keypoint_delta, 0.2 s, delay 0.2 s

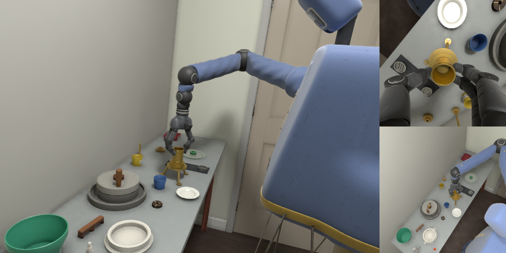R -8 432 1196, 0 100 -1, -88 0 -48, 42, tips 0 -33 176, 15 32 178, -15 30 178. Base. Camera 579, 3 25 97, 99 -11 0

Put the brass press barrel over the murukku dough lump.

R500501498493499460510499540t500530488i500476492m500476492 B500500500
